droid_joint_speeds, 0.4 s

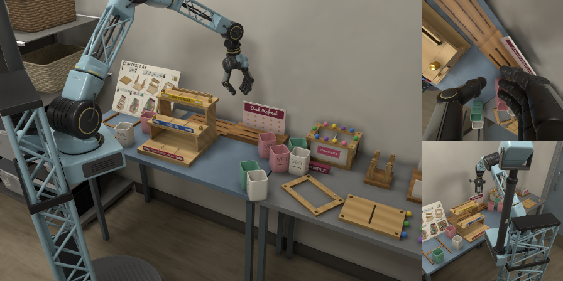R joints -29 40 -29 88 19 51 13, 818 106 284, 10 -5 -99, 95 -30 11, 24, tips 0 -25 176, 30 22 178, 0 23 178, -30 23 178. Torso joints 598. Base. Camera -137 -1249 1020, 43 74 -52, 85 -52 -3

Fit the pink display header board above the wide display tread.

[0.29, 0.23, 0.23, -0.45, -0.02, 0.15, -0.72, 0.84, 0.000, 0.000, 0.000, 0.000, 0.000, 0.000, 0.000, 0.000, 0.000, 0.000, 0.000, 0.000, 0.004, 0.000, 0.000, 0.000]
